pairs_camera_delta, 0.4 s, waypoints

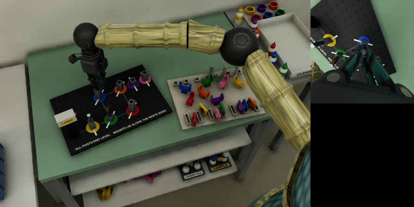R -218 -84 1200, 1 58 81, 31 -78 55, 11. Camera 1849, -1 -58 -81

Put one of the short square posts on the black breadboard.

position x=+2 y=+5 z=+8 rotation rx=-0.5 ry=-0.2 rz=+0.2 grip=-3
